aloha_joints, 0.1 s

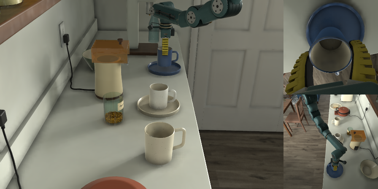R joints -37 16 35 41 0 -92 -52, 415 237 107, -1 -1 -100, 100 -2 -1, 76. Torso joints 628. Camera -1239 323 691, 89 2 -46, 3 -100 1
[-0.644, 0.271, 0.614, 0.708, 0.002, -1.606, -0.904, 0.82, 0.628]

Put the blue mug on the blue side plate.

[-0.629, 0.369, 0.525, 0.623, 0.001, -1.520, -0.936, 0.54, 0.628]
